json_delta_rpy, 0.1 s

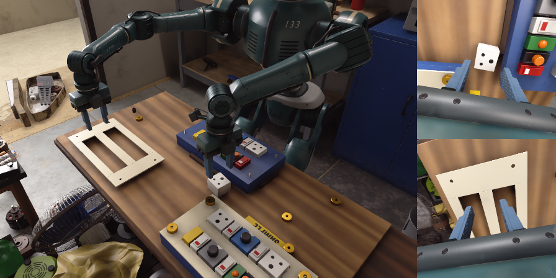R 588 -367 83, 1 0 -100, -98 19 -1, 47. L 545 83 91, 0 1 -100, -94 34 0, 56. Base. Camera 1070 424 672, -64 -46 -61, -58 81 0

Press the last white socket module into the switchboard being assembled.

{"right": {"position": {"x": -0.1, "y": -0.1, "z": -0.9}}, "left": {"position": {"x": 0.0, "y": 0.3, "z": -1.2}}}
